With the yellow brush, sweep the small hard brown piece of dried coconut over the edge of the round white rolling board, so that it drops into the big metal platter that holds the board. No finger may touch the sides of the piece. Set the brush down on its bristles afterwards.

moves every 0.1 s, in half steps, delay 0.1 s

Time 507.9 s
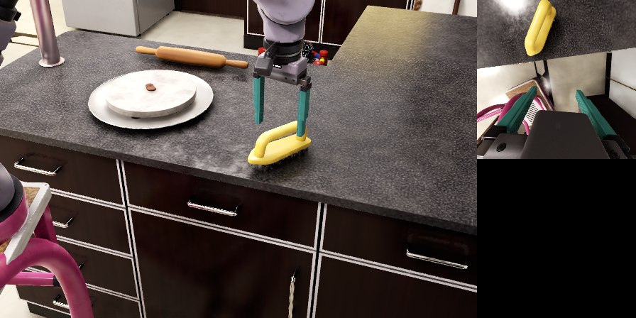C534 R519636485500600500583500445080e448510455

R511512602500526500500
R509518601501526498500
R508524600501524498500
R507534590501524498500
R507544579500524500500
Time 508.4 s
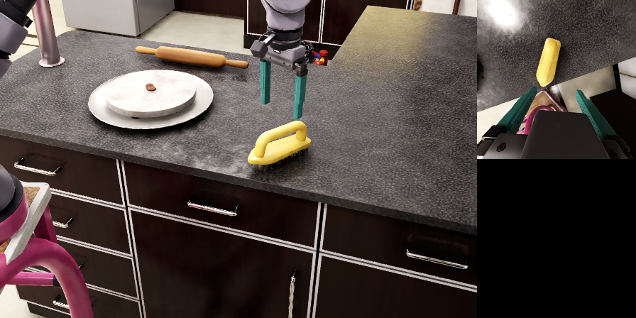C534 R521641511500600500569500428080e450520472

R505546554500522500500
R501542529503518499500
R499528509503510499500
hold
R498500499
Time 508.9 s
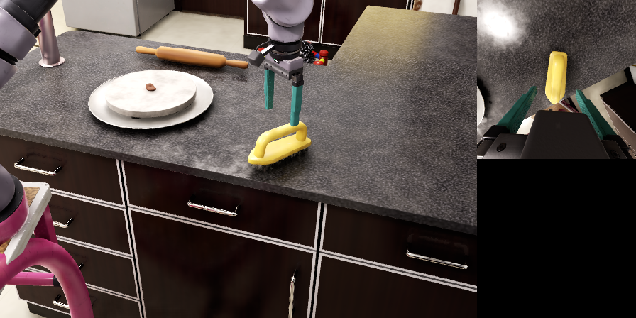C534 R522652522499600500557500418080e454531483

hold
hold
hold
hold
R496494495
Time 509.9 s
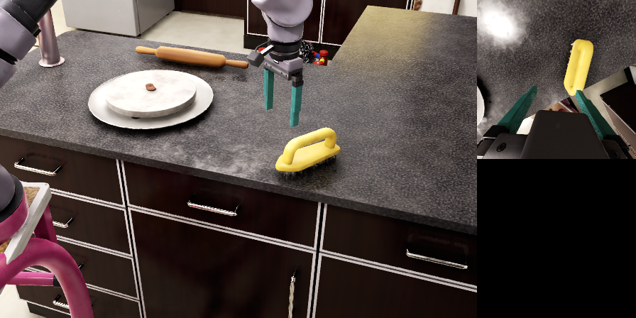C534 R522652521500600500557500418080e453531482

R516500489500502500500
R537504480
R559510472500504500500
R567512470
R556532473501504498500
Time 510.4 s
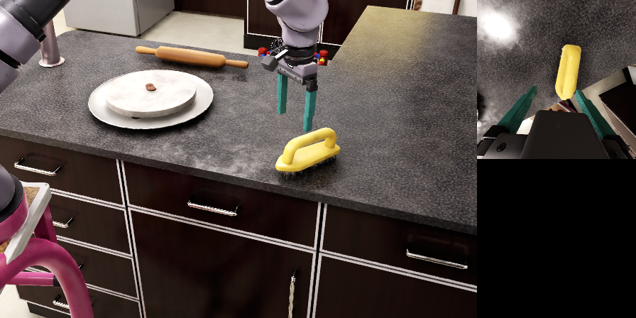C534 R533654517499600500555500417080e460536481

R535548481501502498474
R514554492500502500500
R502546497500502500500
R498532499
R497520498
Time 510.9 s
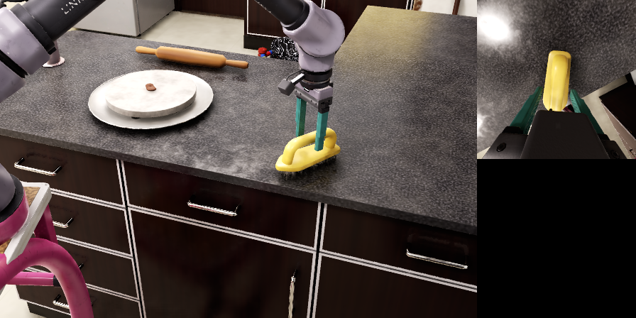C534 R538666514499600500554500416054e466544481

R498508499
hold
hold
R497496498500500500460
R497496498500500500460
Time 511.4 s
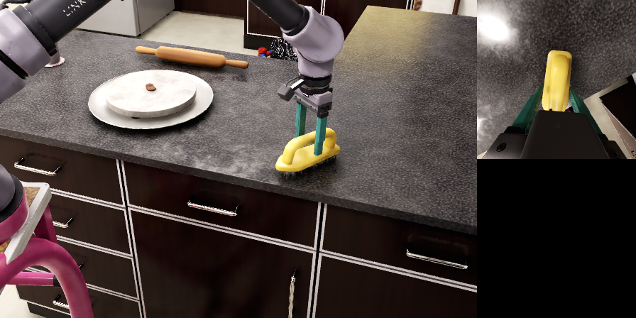C534 R538668514500600500554500416054e467546482

R498496499501500498460
hold
R498498499500500500460
R498498499500500500490
R498498496500500500490
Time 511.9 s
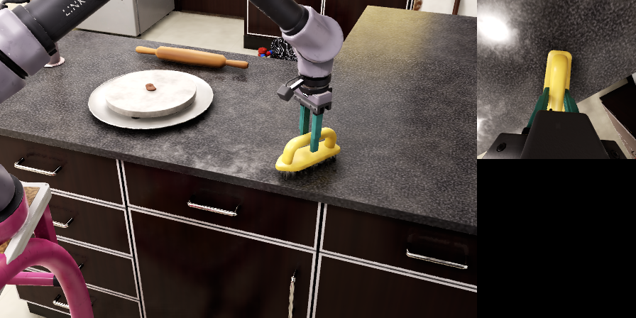C534 R538668515500600500554500416027e467546482

R498498496500500500490
hold
R498498499
hold
hold
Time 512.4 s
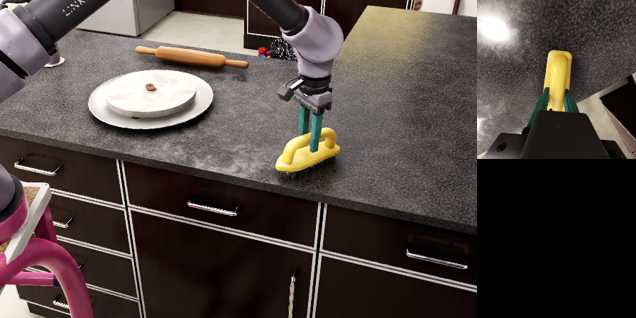C534 R538668514500600501554500416027e467546481

hold
hold
hold
hold
hold
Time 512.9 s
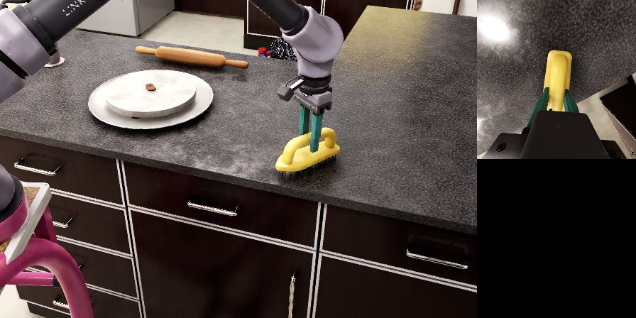C534 R538668514500600501554500416027e467546481

R498474499
R495448501
R487418511
R473406521
R451418538
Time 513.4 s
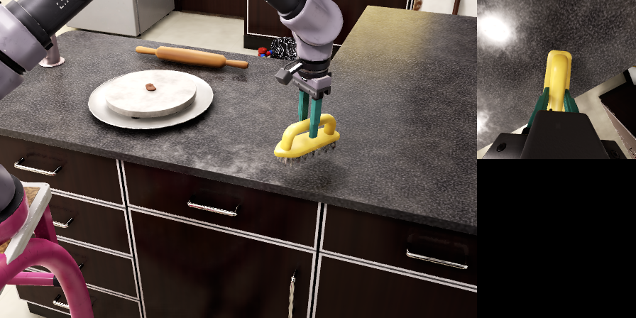C534 R536657516500600500554500416027e464541481

R430442554
R419470566
R415484568
R413494571
R410496572
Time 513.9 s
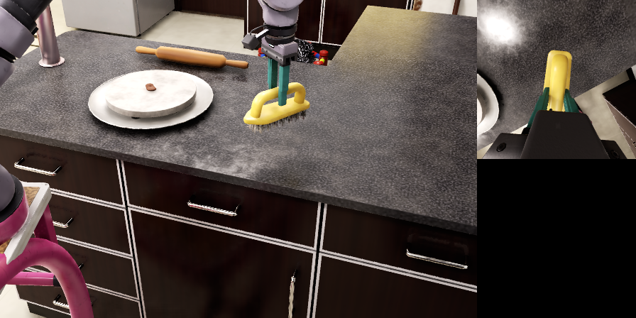C534 R516646533500600500554500416027e447530487

R413496571
R413496571
R413496571
R412496569
R412496569
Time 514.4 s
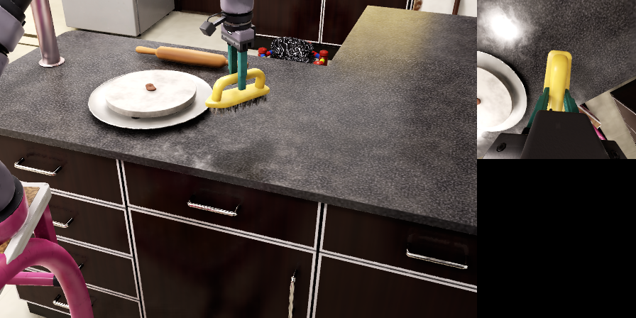C534 R496647551500600500554500416027e437529494

R413496571
R413496571
R413496571
R413496571
R413496571
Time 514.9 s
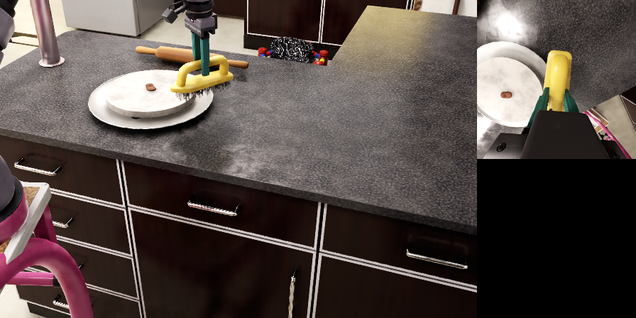C534 R473647569500600500554500416027e424530503

R411496570
R414496570
R413496571
R413496571
R412496569
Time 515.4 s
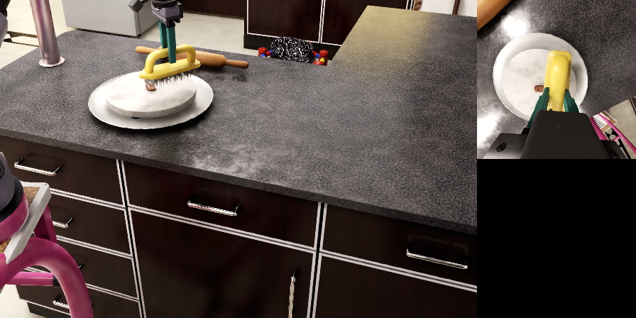C534 R451647588500600500554500416027e413536511

R415498568
R420502564
R428508557
R449518539
R471526522
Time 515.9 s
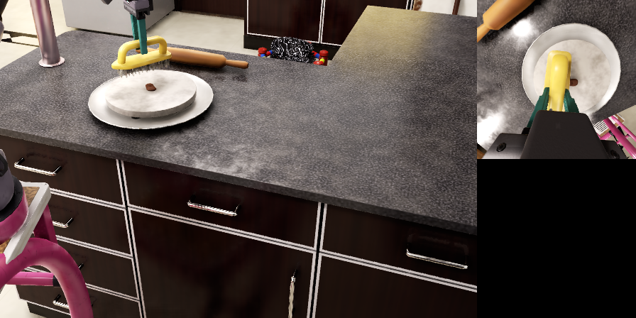C534 R431648605500600500554500416027e402546519

R489518507
hold
hold
R498496499
R498498499
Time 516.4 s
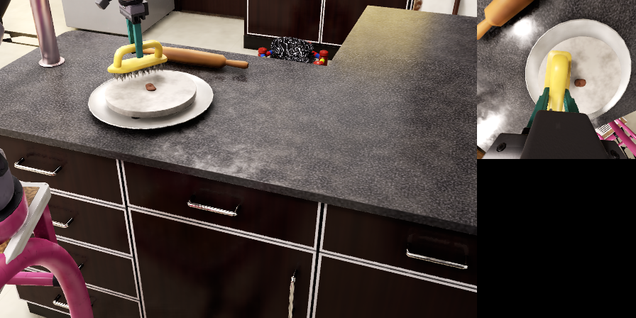C534 R428652607500600500554500416027e401550521

R500512496
R503522490
R512522477
R522510459
R532500447
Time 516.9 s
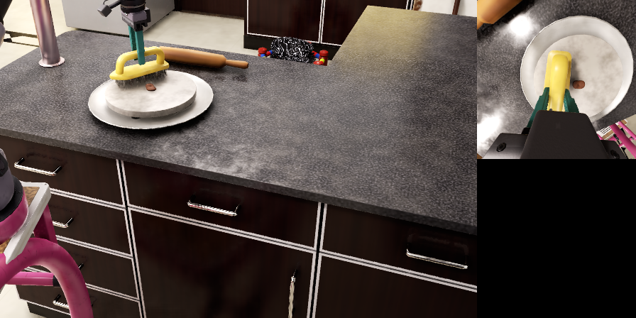C534 R431657603500600500554500416027e402549521

R537496438
R537496434
R541496431
R540496433
R538496436
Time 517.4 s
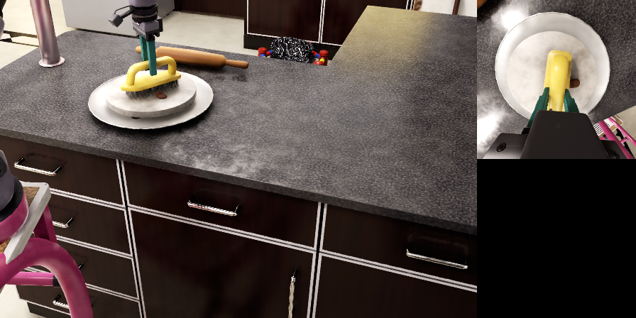C534 R442657586500600501554501416027e407538514

R532494442
R528494449
R523496458
R518496466
R516496470
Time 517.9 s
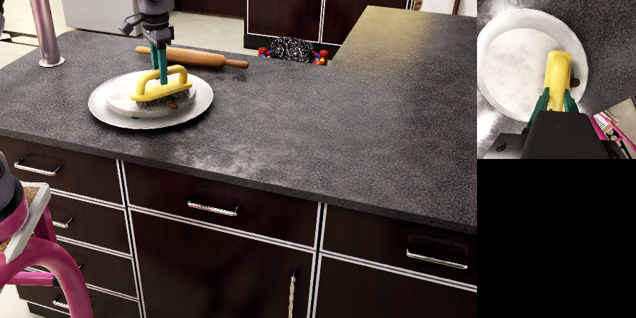C534 R449657575500600500554500416027e411533509

R517494471
R521488468
R529480466
R544476458
R557474452
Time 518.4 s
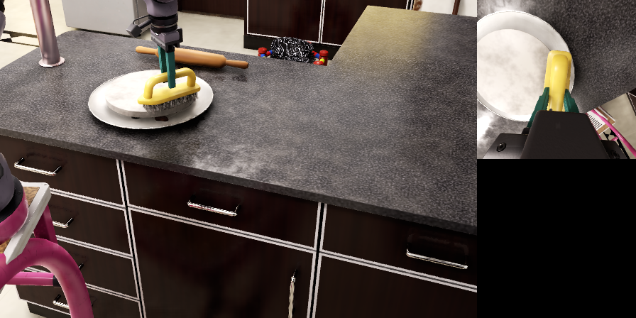C534 R455655568500600500554500416027e414529505

R571478444
R576484443
R575490445
R562492455
R537494473
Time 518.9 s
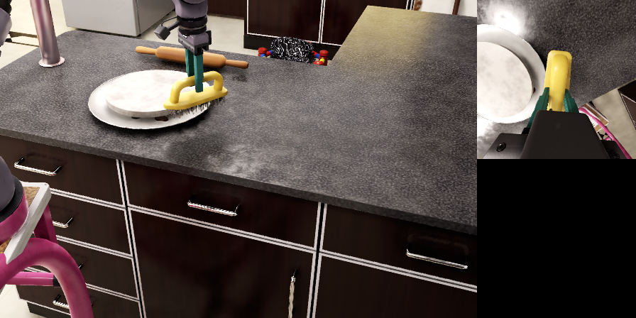C534 R474651554500600500554500416027e424525498

hold
hold
hold
hold
R523498481
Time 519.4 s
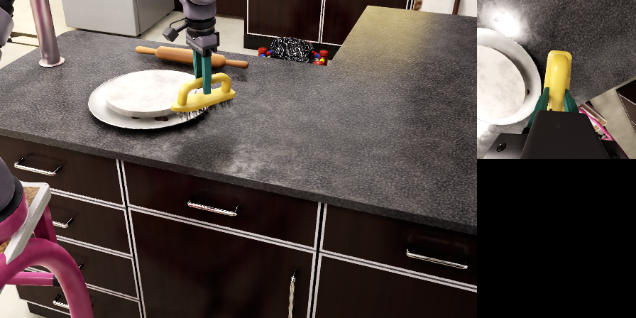C534 R477651552500600500554500416027e427525497

R549500464
R574502451
R581502446
R589500441
R590498440
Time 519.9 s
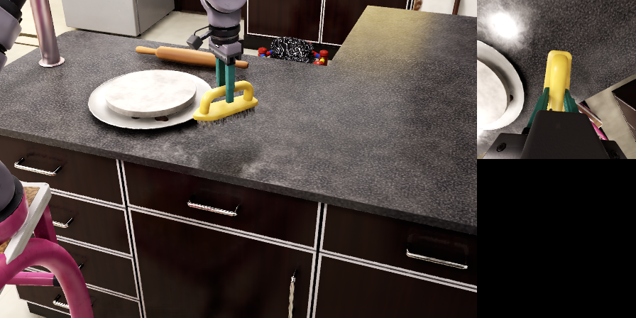C534 R493653542500600500554500416027e435526493

R589498441
R589498441
R592498441
R589498441
R589500441
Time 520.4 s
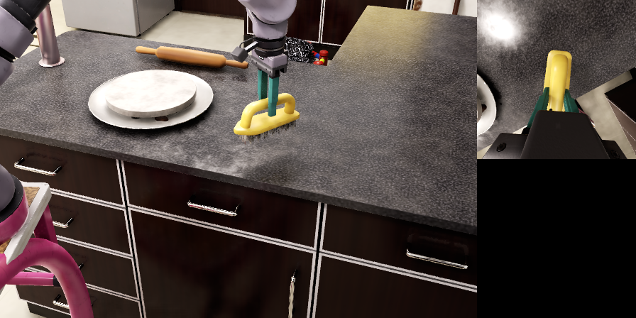C534 R517653527500600500554500416027e449530486

R586504442
R576524450
R560546459
R533556476
R514550488
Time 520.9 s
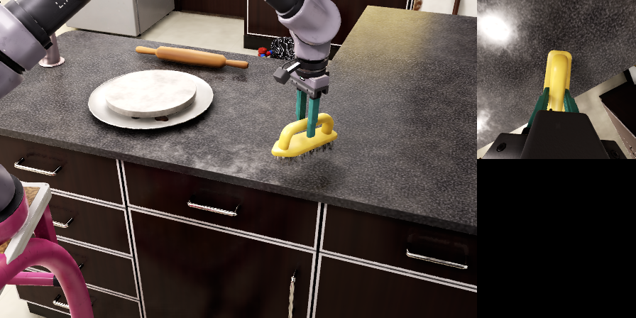C534 R537660515500600500554500416027e463540481

R501534498
R499518497
R498504499
hold
R498496499
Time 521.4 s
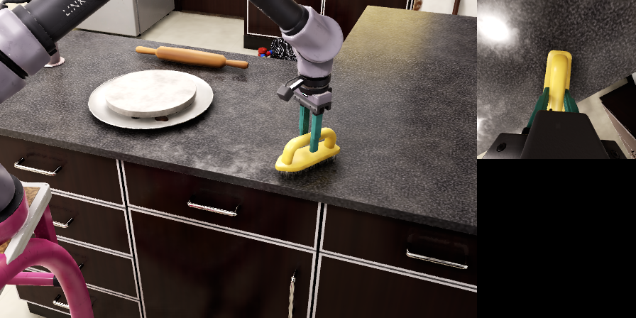C534 R538668514500600500554500416027e467545481

hold
R497498498500500500526
hold
hold
hold
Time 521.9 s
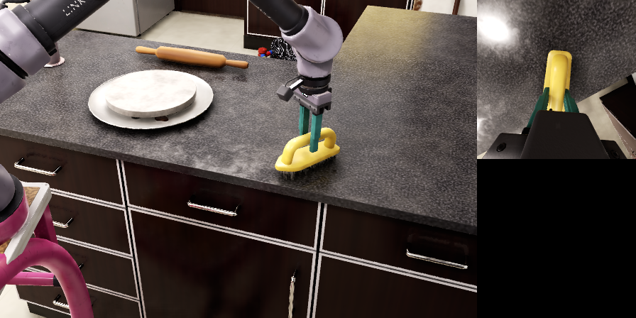C534 R538668514500600500554500416027e467545481

hold
R499496497
R499490497500500500527
R499466497
R498436499
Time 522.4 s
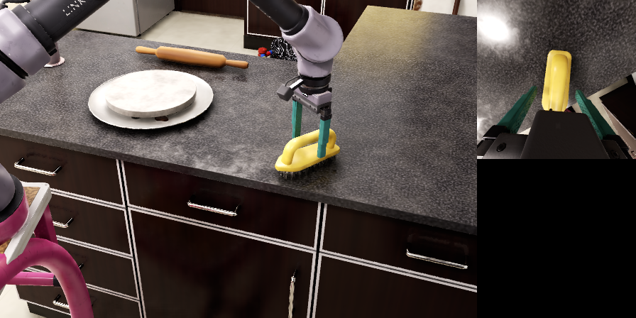C534 R538667514500600500554500416080e467545481

R498406499
R498392499
R497398498
R497420498
R498452499
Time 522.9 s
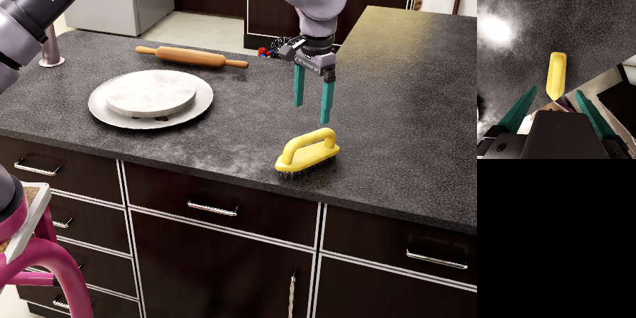C534 R538642514500600500554500416080e460533477

hold
hold
hold
hold
hold
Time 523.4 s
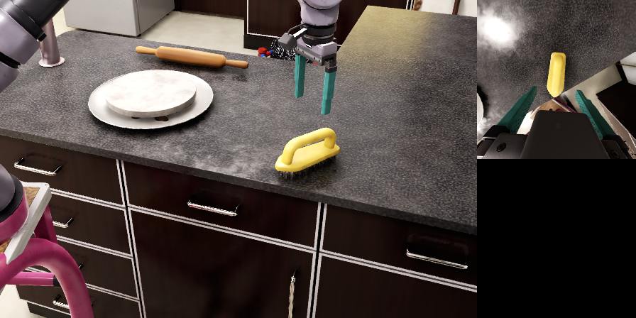C534 R538640514500600500554500416080e460532477

hold
hold
hold
hold
hold
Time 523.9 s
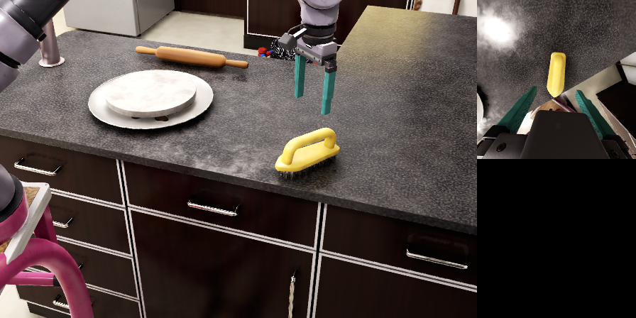C534 R538640514500600500554500416080e460532477

hold
hold
hold
hold
hold
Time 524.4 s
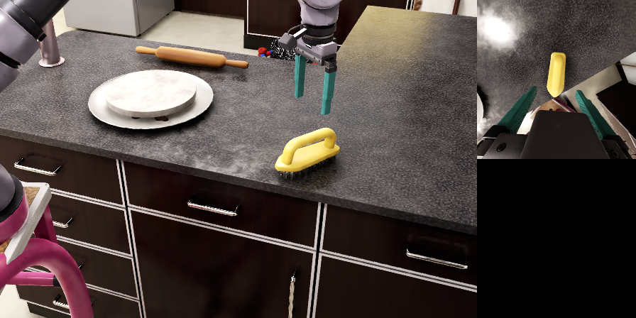C534 R538640514500600500554500416080e460532477

done
